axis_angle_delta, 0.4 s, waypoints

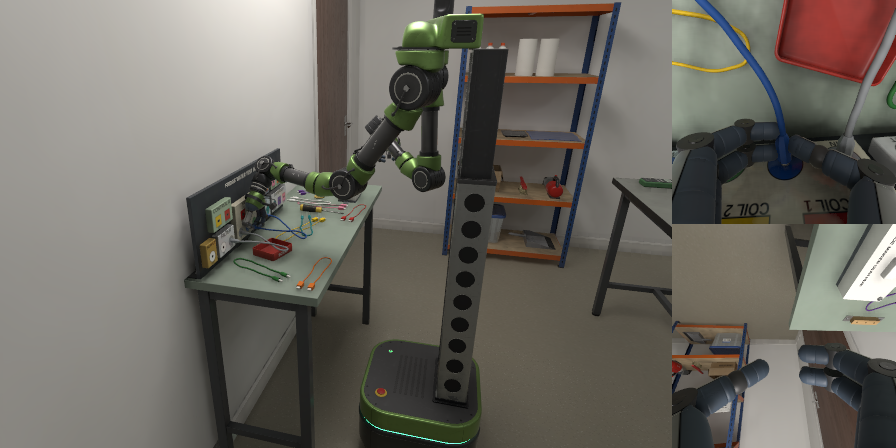R 253 -520 1053, 13 -59 -80, 98 20 1, 27, tips 0 -22 129, 12 21 131, -12 21 130. L 657 131 916, 13 1 -99, 16 99 3, 6, tips 0 11 128, 12 -12 130, -12 -11 130. Base. Camera -30 1507 1544, 24 -90 -37, -97 -26 0

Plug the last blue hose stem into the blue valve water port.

right position: 0.0 0.0 0.0; rotation: 0.93 0.37 -0.01 0.1; gripper: 2.7; thumb: 0.0 -0.1 0.0; index: 0.0 0.0 0.0; middle: 0.0 0.1 0.0
left position: 1.6 0.0 0.3; rotation: -0.07 -0.66 -0.74 0.1; gripper: 0.0; thumb: 0.0 -2.0 -1.5; index: 0.0 1.7 -1.0; middle: 0.0 1.8 -1.1
base: 0.0 0.0 0.0
